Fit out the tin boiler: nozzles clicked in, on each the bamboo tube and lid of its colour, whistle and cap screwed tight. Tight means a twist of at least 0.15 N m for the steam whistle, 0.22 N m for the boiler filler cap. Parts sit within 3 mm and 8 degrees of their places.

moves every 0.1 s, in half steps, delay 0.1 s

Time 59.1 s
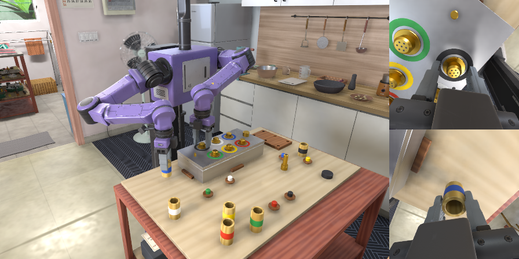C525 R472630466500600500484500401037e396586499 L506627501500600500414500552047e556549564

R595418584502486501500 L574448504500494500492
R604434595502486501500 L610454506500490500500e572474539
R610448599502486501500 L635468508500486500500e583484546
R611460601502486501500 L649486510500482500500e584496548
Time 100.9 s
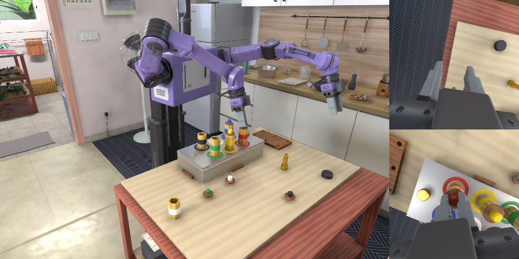C525 R551609508525597492469500405016e468516487 L651598517524593471423500437039e598544606

R500504500
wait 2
R500502500500500500523
R500500500e499506496
R500488500
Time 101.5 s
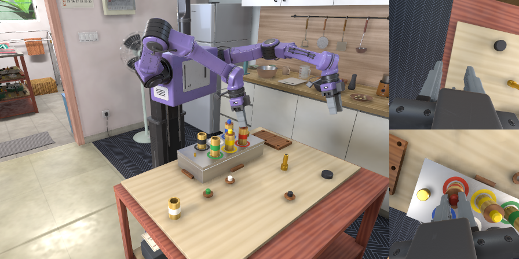C525 R551609508525596492469500405022e468516487 L651598517524593471423500437039e598544606

R501472496
R511452476500502500500
R523442448500506500500
R537442413500510500500e489510489
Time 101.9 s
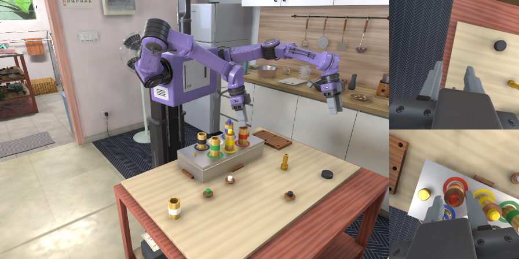C525 R551606508525596492469500405039e467516487 L651598516524593471423500437039e598544606

R546452384500514500519e500522484
R554464365500518500500e515530481
R558472358500518500500e527532485
R558478356500518500500e539536488
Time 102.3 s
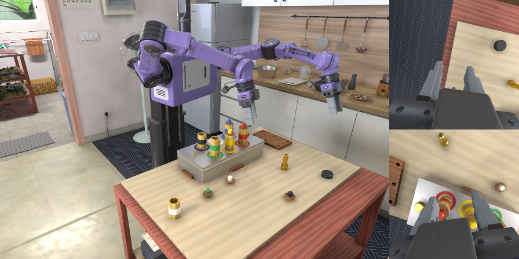C525 R558598492524597490463500407058e466518485 L651598516524593471423500437039e598544606

R558482356500518500500e548538490
R559486354498520499500e557544495
R559490354498520499500e567550498
R556498364498520499500e574556504
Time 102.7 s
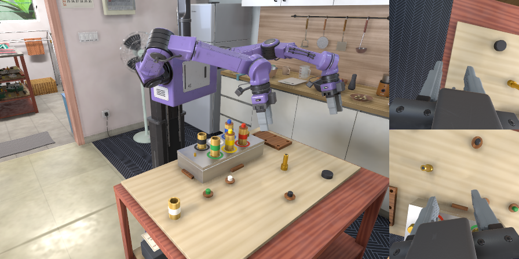C525 R567595470523597489454500411058e472524483 L651598517524593471423500437039e598544606

R550506377498518499500e575560506
R538516407498516499500
R525522438499512498500
R515518469499508498500
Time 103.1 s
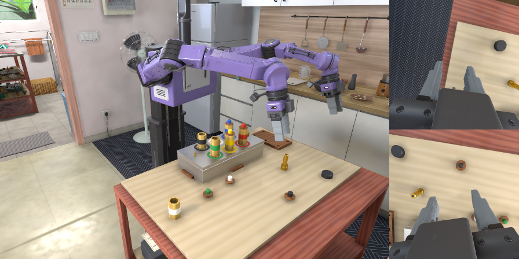C525 R575595450521597486445500416058e484533484 L651598516524593471423500437039e598544606

hold
R504504495498502499500
hold
hold
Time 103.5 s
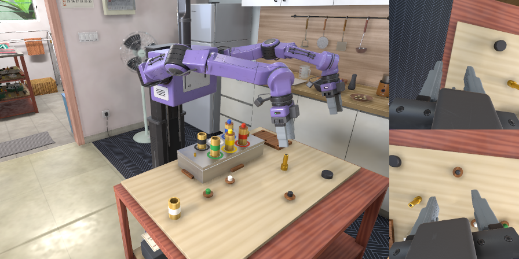C525 R576597446521597485442500418058e487536484 L651598516524593471423500437039e598544606

hold
B500500499
B500500493
B500500480
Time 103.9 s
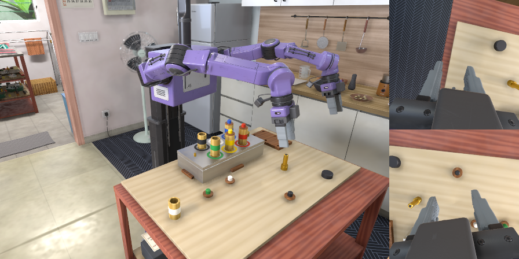C525 R576598446521597485442500419058e487536484 L651598516524593471423500437039e598544606

R496500499 L499500498 B500500465
R495500496 B500500451
R493500496 L495498495 B500500440
L495498495 B500500431
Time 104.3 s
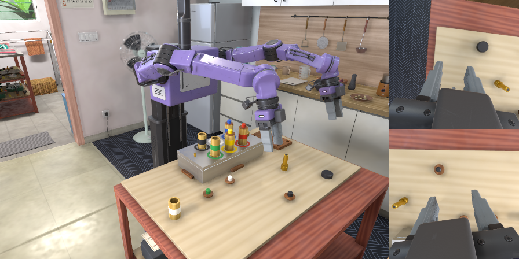C525 R559598436519597483434500425058e477536484 L641598498520593469416500445039e598544595

R496498499 B500500426
B500500424
B500500424
B500500427
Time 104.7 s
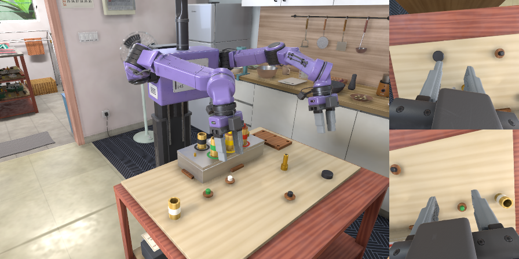C525 R522598423515597479419500441058e452535487 L615598465513593465406500465039e594544570

B500500433
B500500442
B500500453
R503500503 L503500503 B500500467
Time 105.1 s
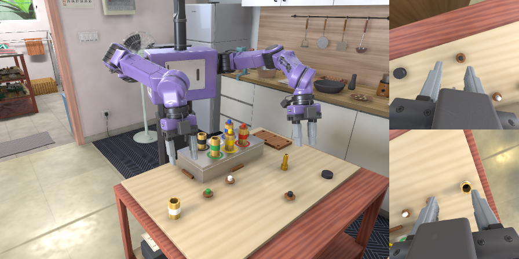C525 R488597417511597477410500457058e431535494 L588598441507593464402500483039e586544548

R506500502 B500500481
L505500504
L505500504
R504500501
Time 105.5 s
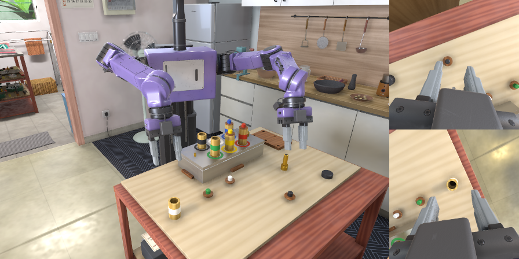C525 R479598417510597476408500462058e424536497 L580598436505593463401500488039e583544540

R502500501
hold
hold
R500508500 L502512501
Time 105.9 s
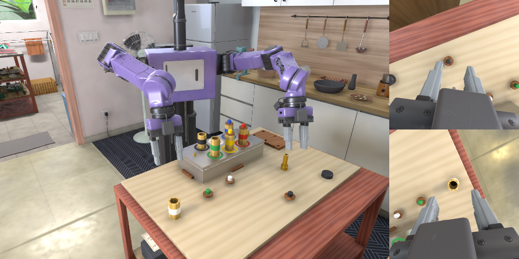C525 R480598417510597476408500462058e425536497 L580598437505593463401500487039e583544541

R502520501 L501530502
R504546501 L503564503500498500500
R506574500 L505596504500496500500
R507606498 L507626504500492500500
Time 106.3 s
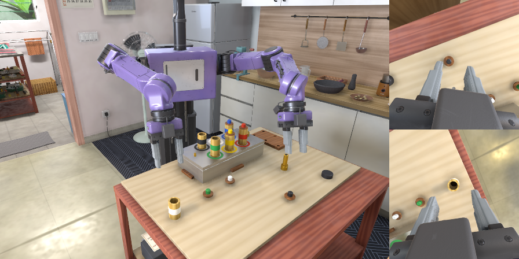C525 R481601417510597476408500462058e425536497 L581604437505593463401500487039e584545541

R507626498500502500500 L507644506500488500500e503560490
R509628498 L507646506500486500500
R506618500 L507638506500486500500
R506590502e511550491 L505610505500486500500
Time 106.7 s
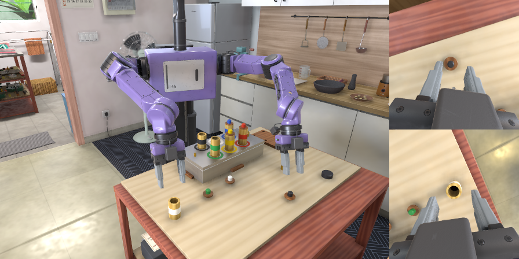C525 R482620417509597476407500462058e427544495 L582625438507593464402500481039e584553540

R502562501 L503580505
R500534500 L501546502498492499500
R500516500
hold
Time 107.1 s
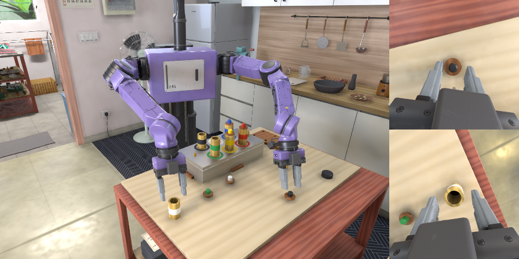C525 R482630417510597476407500463058e429550494 L582638438509593464403500476039e582560538

L499502502500500500500
hold
L500498500
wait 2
L500512500
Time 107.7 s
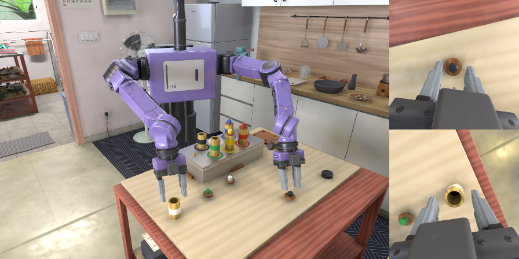C525 R482630417510597476407500463058e429551494 L582638438509593464403500475039e582560538

R499500502500502500500 L500524500
L500532500
R500500500 L501530498
L500522500
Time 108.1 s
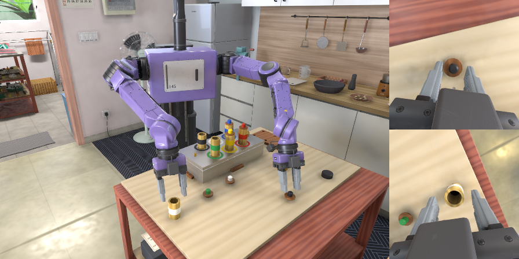C525 R482630417509597476407500463058e429551494 L582641438509593464403500475039e581562537

L500514500
L500506500
hold
hold
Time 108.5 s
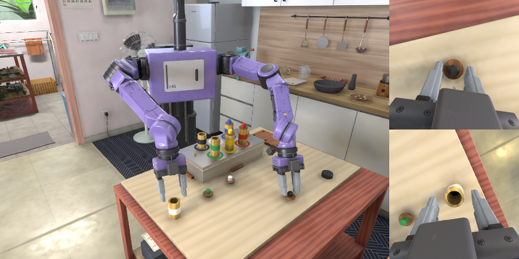C525 R482630417509597476407500463058e429551494 L583644438509593464403500475039e580563537

L500500500500500500461
hold
hold
hold
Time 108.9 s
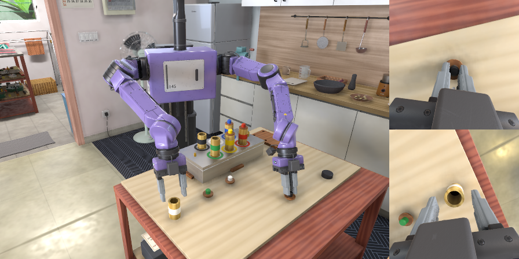C525 R482630417509597476407500463058e429551494 L583644438509593464403500475016e580563537

L499496502
L495484505
L489468509
L465444528500504500500e533450524
L443426549500508500500e547430540
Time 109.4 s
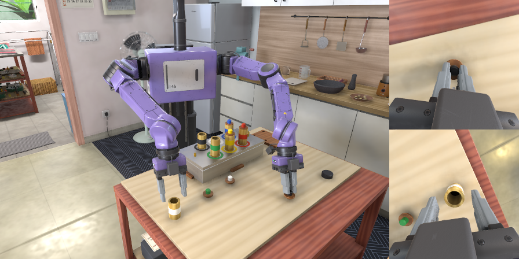C525 R482630417509597476407500463058e429551494 L582642439509593464403500475016e581562537

L419416567500514500500
L406414578500520500500
L396416585502522501500
L393420589502524501500e529432545
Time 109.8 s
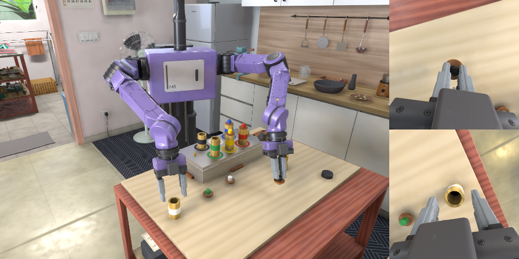C525 R482630417509597476407500463058e429551494 L572630447507592463402500481016e588550543

L390424590502524501500e523438544
L392426591502526501500e518446540
L390426590502526501500e511446536
L390428592502526501500e504448532
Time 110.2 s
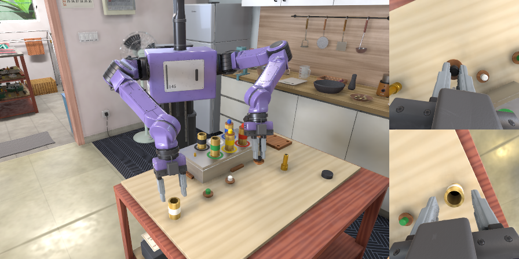C525 R482630417509597476407500463058e429551494 L555618460503592462400500494016e592540550

L388430591502524501500e500450529
L387432593502524501500e494452523
L385436595502526501500e487452517
L384442597502526501500e482452514
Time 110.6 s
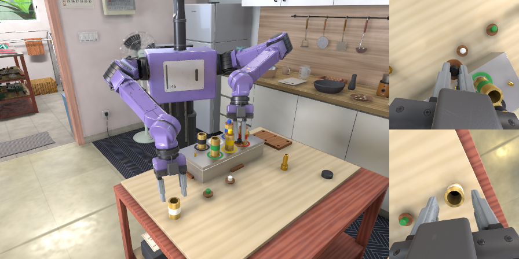C525 R482630417509597476407500463058e429551494 L538607474498593462400500507016e593532555

L382452598500526500500e473454507
L382466598500526500500e467458499
L385496593500524500500e462470486
L398526584502524501500e462486473
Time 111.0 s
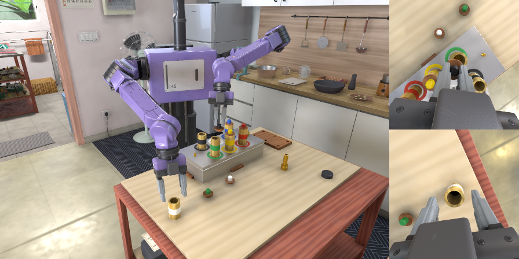C525 R482630417509597476407500463058e429551494 L520599489493593463402500520016e589524557

L425548560502522501500
R500500500 L456552538502518501500
L481540517
hold
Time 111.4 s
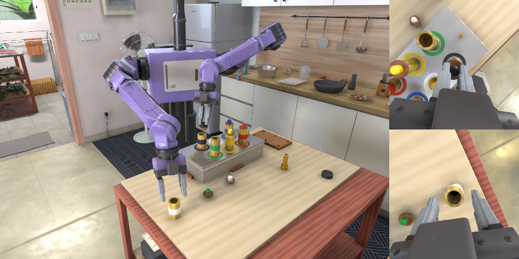C525 R482630417509597476407500463058e429551494 L507604499489593464405501532016e584523553

hold
hold
hold
hold
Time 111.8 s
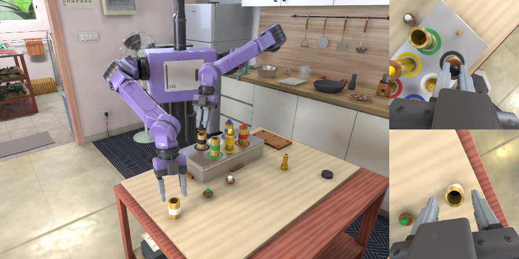C525 R482630417509597476407500463058e429550494 L506607500488593465406500534016e584524552

R500518500 L500510500
R499536502 L498518499
R499550502500498500500 L498524499
R500548500 L498524499
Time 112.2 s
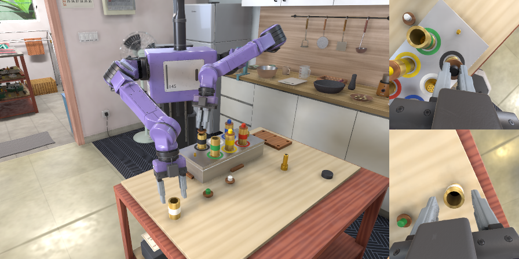C525 R482633417509597476407500463058e429551494 L506609500488593465406500534016e584524551

R500536500 L500520500
R502522501 L499516502
hold
hold
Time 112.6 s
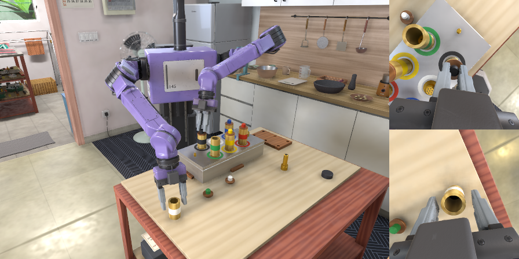C525 R482639417510597476407500463058e430555493 L506612500488593465406500534016e583525550

hold
R500500500500500500460 L500504500
R500500500500500500460
R500500500500500500460
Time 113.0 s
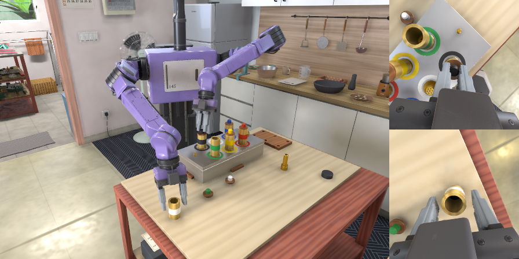C525 R482639417510597476407500463043e431555493 L506612500488593465406501534016e583525550

R500500500500500500490
R500500500500500500490
R500500500500500500490
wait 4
L500502500499500502523
R500496500 L500498500
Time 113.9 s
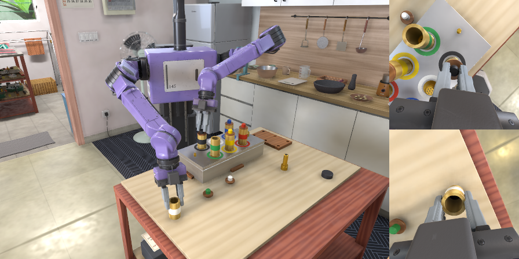C525 R482639417510597476407500463036e431555493 L506612500488593465406501534022e583525550

R500484500 L500482500e508500508
R502466507 L504464495502500501500e511494513
R510438525500496500500 L521450470504500499500e517498515
R519414551500492500500 L540446438507502498500e516506511
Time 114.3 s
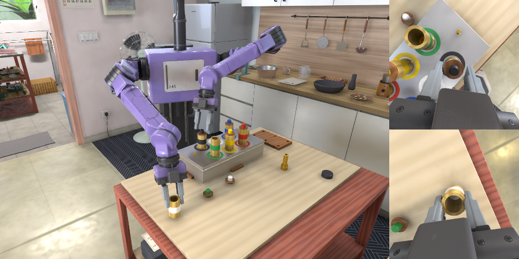C525 R483636418510597476407500463036e430554493 L506609500487593465406500534039e584525551

R533402577500486500500 L561456407512502495500e515518500
R541404599502480501500 L574474388516504494500e504530485
R547412615502476501500 L581494379521504493500e493540467
R551418624502474501500 L582514377521504491500e481546455
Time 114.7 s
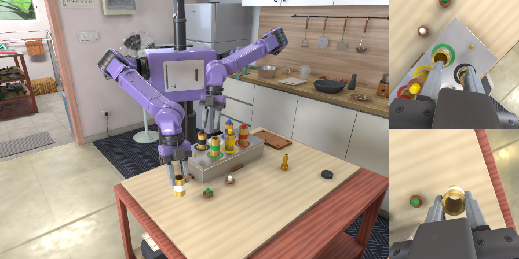C525 R487622429511596476410500456036e425541495 L515603486489595471406500535039e586527551

R553426631502474501500 L577544386521504491500e470556444
R554432635502474501500 L569576401521504491500e463566440
R555436638502474501500 L557606422522504489500e457576438
R557440638502474501500 L543628441522504489500
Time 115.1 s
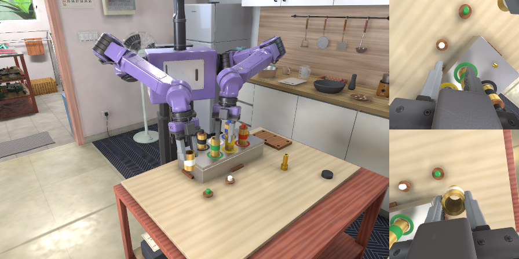C525 R495610449515596478417500444036e421528500 L527609468493598483407499537039e582535543

R557444638502474501500e502448532 L529642462522504489500
R557448640502474501500e506454531 L518642478519504491500
R558452643502474501500e512458530 L511620491517504492500
R560458645500472500500e520458532 L507590498512504493500
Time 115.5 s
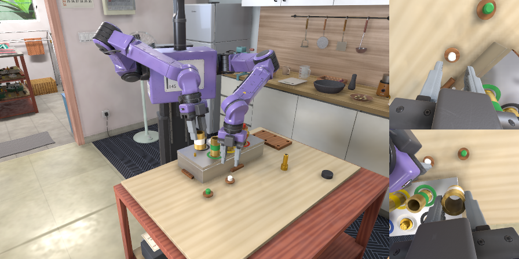C525 R504602470517597480426500433036e421519506 L532630462497600496408499539039e575548535

R559466647500472500500e529462531 L502554501
R561478649500472500500e538466529
R559500647502474501500e547474525 L499510502501500498500
R557524640502474501500e559484520
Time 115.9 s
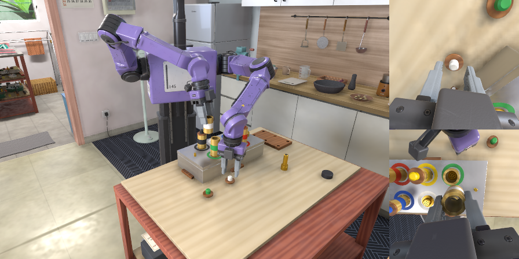C525 R513597492520596483436499423036e424513511 L532639462500600500409500541039e570555531

R548558619502474501500e564500509 L500502500
R537584591500474500500e565516497
R523588560501478498500
R512574532501482498500
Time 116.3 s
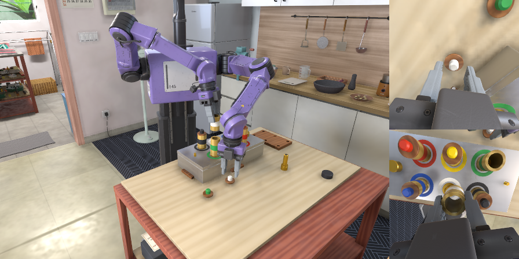C525 R521605510521597486447499415036e434511513 L533639462500600500409500541039e570555531

R504546516
hold
hold
R500502500500498500500
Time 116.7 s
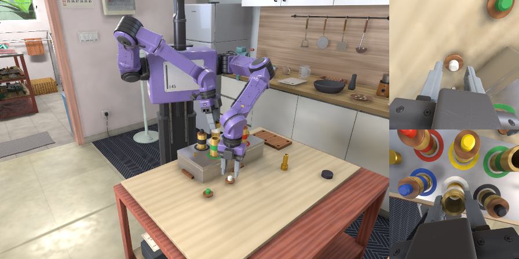C525 R522613513523597487452500412036e439514511 L532639462500600500409500541039e570555531

hold
hold
hold
R502508501 L500512500
R502518501 L499522502
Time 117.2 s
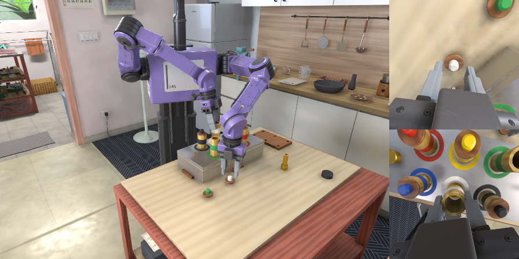C525 R522613513523597488453500412036e439515511 L532639462500600500409500541039e570555531

R502528501 L499532502
R501534498 L502530501
R500532500 L500522500
R500526500 L500514500
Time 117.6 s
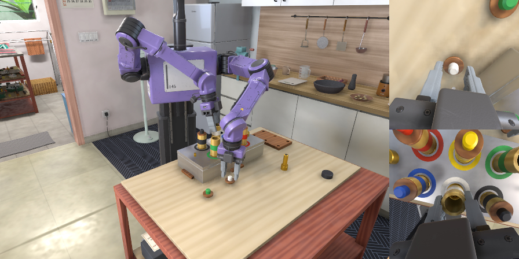C525 R522616512523597488453500412036e441516511 L532643462500600500409500541039e569557531

hold
hold
hold
L500500500500500500461
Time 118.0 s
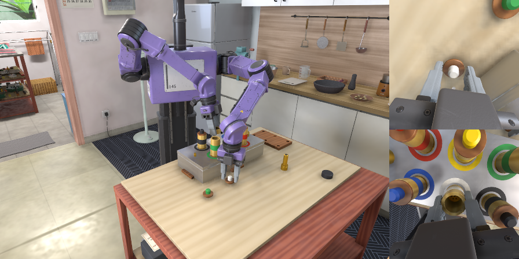C525 R522619512523597488453500412036e442517511 L532645462500600500409500541039e569558531

hold
hold
hold
hold
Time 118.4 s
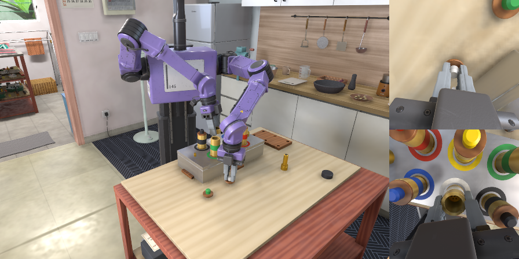C525 R522619512523597488453500412036e442517511 L532645462500600500409500541015e569558531

hold
R499502502500500500522
R500498500
R500486500
R499468498e482494499
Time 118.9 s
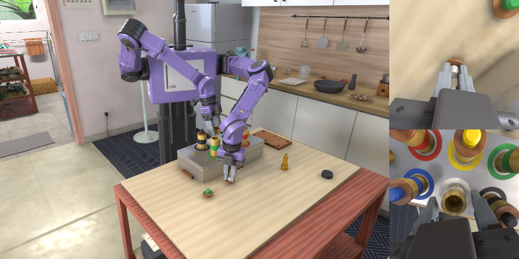C525 R522619512523597488453500412058e442517511 L532645462500600500409500541015e569558531

R492436490502504501500e462484502
R484412477501508502500e445478504 L500498500
R464408449503514503500 L500488500
R446422419503518505481 L500474500
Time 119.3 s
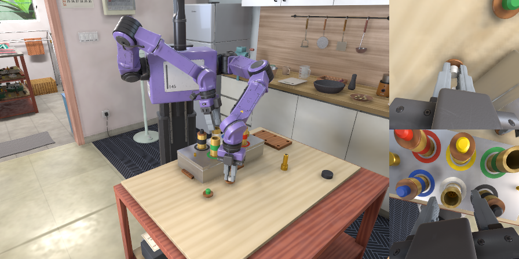C525 R521610510522597488451500413058e438515511 L533645462500600500409500541015e569558531

R430452394503522505500 L499444502
R419482378505524505500e426514482 L498416506500502500500e518456511
R415508373505526505500e434526476 L496386513500504500500e524438519
R415526373505526505500e443536474 L493368525502508501500e528428526
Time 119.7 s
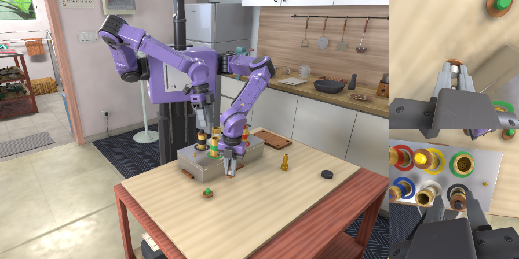C525 R510602494519597487441501419039e425513510 L532636463500600500409500541015e570554532

R414536375502524507500e451540474 L493360542502508501500e532418534
R414544375502524507500 L488360559502508501500e536416543
R416548377502524507500 L483374583502508501500e540416550
R417554378503526505500 L480392604502510499500e546422560
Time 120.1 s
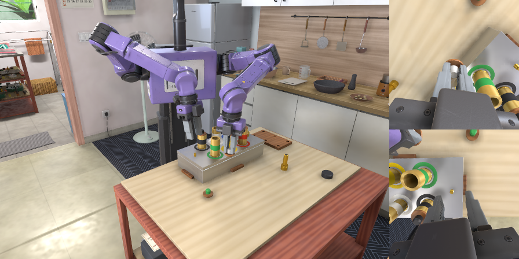C525 R497608475514598487431500427039e417519506 L531615469500600499410500544015e575542536

R422558385505524505500 L474418626502510499500e548432565
R429560395505524505500 L472442640502510499500e550442568
R447554421503520503500 L469466649502508501500e546454567
R464544449501518502500 L469484651502508501500e543464562
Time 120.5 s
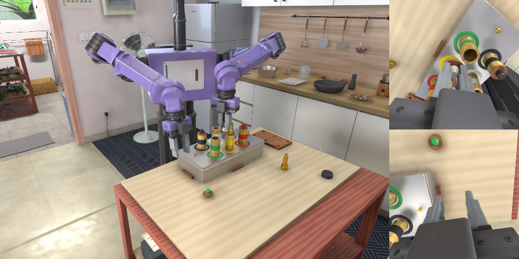C525 R485616457510599489422500437039e413527502 L527602487500600499413501549015e583531546

R482530474 L471506641502508501500e536480549
L477522622502508501500
L482534586502508501500
L490536551
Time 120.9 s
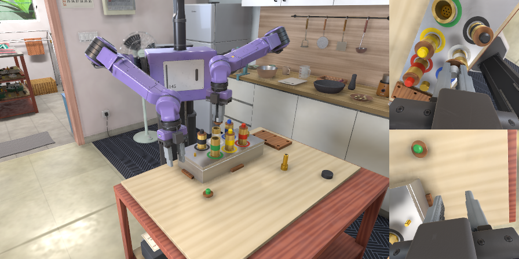C525 R482621453508599489419500442039e414531500 L523603508500600499415501553015e589526555

L494528523
L497516510
hold
R500498500
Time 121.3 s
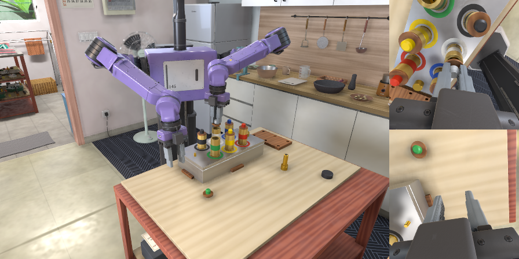C525 R482621452508599489418500442039e414531500 L522607512500600500416500554015e590527555

hold
hold
L501510498
L499520496
L499526498
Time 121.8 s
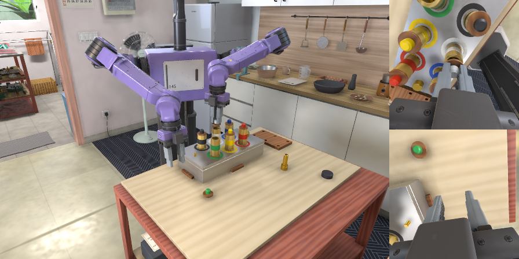C525 R482621452508599489418500442039e414531500 L522607512500600500416500554015e590527555

L499526498
L501520498
L500516500
hold
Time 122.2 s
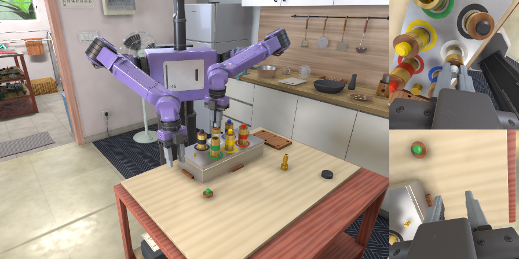C525 R482621452508599489418500442039e414531500 L522611512500600500416500554015e589529554

hold
hold
hold
L500488500e503500503
L500472500e502496507
